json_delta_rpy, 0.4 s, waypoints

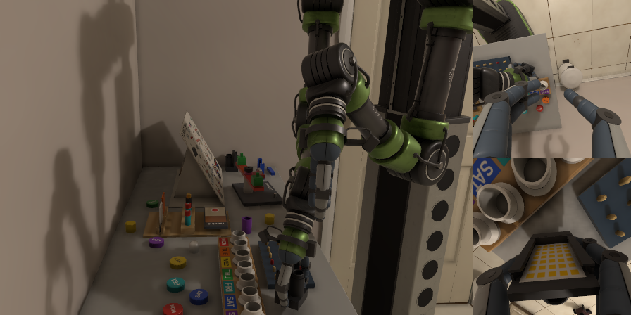R 405 200 44, 0 0 -100, -81 -59 0, 52, tips 0 -34 145, 12 35 146, -12 35 146. L 438 319 301, 0 0 -100, 57 82 -1, 36, tips 0 27 146, 12 -26 147, -12 -26 147. Base. Camera 851 863 578, -41 -87 -28, -91 42 2

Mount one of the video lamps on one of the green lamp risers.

{"right": {"position": {"x": 15.0, "y": -79.1, "z": 74.4}, "rotation": {"roll": 0.1, "pitch": 0.1, "yaw": -20.3}, "grip": 0.29, "thumb": {"thumb_x": 0.0, "thumb_y": 26.1, "thumb_z": -7.6}, "index": {"index_x": 0.0, "index_y": -23.1, "index_z": -5.0}, "middle": {"middle_x": 0.0, "middle_y": -23.1, "middle_z": -5.0}}, "left": {"position": {"x": -0.3, "y": -0.5, "z": 0.1}, "rotation": {"roll": 0.1, "pitch": 0.0, "yaw": 0.0}, "thumb": {"thumb_x": 0.0, "thumb_y": -0.6, "thumb_z": -0.1}, "index": {"index_x": 0.0, "index_y": 0.1, "index_z": -0.1}, "middle": {"middle_x": 0.0, "middle_y": 0.0, "middle_z": -0.1}}, "base": {"forward": 0.0, "left": 0.1, "turn_left": 0.0}}
